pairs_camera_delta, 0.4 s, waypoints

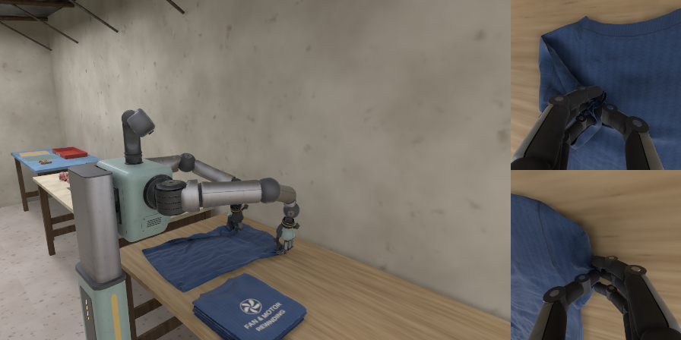R 126 397 1579, -19 90 40, 70 40 -59, 0, tips 0 -4 141, 23 4 144, 0 13 147, -23 3 143. L -109 336 1804, -2 82 58, 71 42 -57, 2, tips 0 5 142, 23 0 144, 0 -14 147, -23 -2 144. Base. Camera 804, 1 -97 -24

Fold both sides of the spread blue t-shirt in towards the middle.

R: position x=+0 y=+0 z=+0 thumb thumb_x=+0 thumb_y=+7 thumb_z=-4 index index_x=+0 index_y=-1 index_z=-1 middle middle_x=+0 middle_y=-11 middle_z=-4 ring ring_x=+0 ring_y=+0 ring_z=+1 | L: position x=-1 y=+0 z=+1 grip=-2 thumb thumb_x=+0 thumb_y=-9 thumb_z=-5 index index_x=+0 index_y=+1 index_z=+0 middle middle_x=+0 middle_y=+13 middle_z=-5 ring ring_x=+0 ring_y=+1 ring_z=+0
